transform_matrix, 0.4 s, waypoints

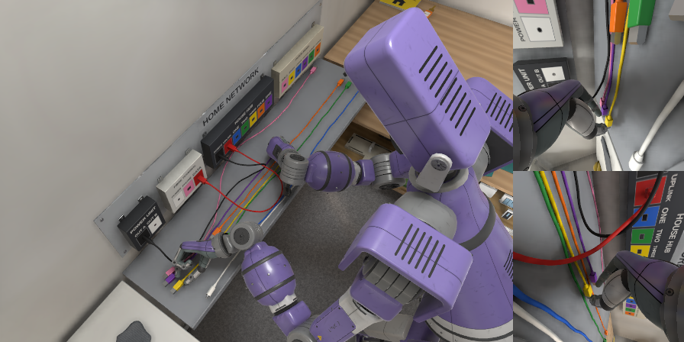R 508 -152 30, -1 -76 -66, 100 -1 1, 9, tips 15 30 124, 16 64 125, 7 43 74, -10 40 66. L 511 361 31, 3 83 -56, -100 4 0, 8, tips 15 -30 124, 16 -63 125, 7 -44 74, -10 -40 66. Base. Camera 100 543 1077, 35 -45 -82, -82 -58 -3
right matrix: 0.013 1.000 -0.006 0.508 0.655 -0.013 -0.755 -0.152 -0.755 0.006 -0.655 0.030; gripper: 0.009; thumb: 0.015 0.030 0.124; index: 0.016 0.064 0.125; middle: 0.007 0.043 0.074; ring: -0.010 0.040 0.066
left matrix: -0.023 -0.999 0.028 0.511 -0.555 0.036 0.831 0.361 -0.832 0.004 -0.555 0.031; gripper: 0.008; thumb: 0.015 -0.030 0.124; index: 0.016 -0.063 0.125; middle: 0.007 -0.044 0.074; ring: -0.010 -0.040 0.066
base: 0.000 0.000 0.000

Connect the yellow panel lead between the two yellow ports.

right matrix: 0.011 1.000 -0.006 0.508 0.656 -0.012 -0.755 -0.152 -0.755 0.005 -0.656 0.014; index: 0.015 0.064 0.125; middle: 0.007 0.043 0.073; ring: -0.010 0.040 0.065
left matrix: -0.028 -0.999 0.035 0.511 -0.533 0.044 0.845 0.373 -0.846 0.005 -0.533 0.013; gripper: 0.009; index: 0.015 -0.063 0.125; middle: 0.006 -0.044 0.074
